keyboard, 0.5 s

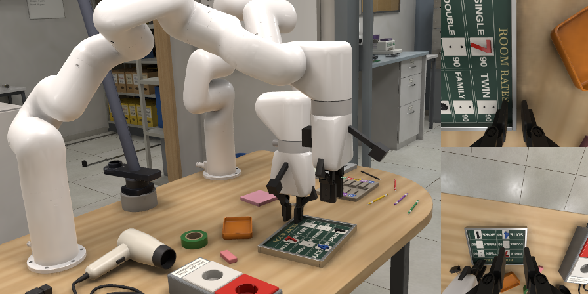R 199 331 907, 0 100 0, -57 0 -82, 28. L 146 455 1094, -5 100 -8, -82 0 57, 21. Camera 490, -2 25 97, 100 6 0

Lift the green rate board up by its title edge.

L> x21
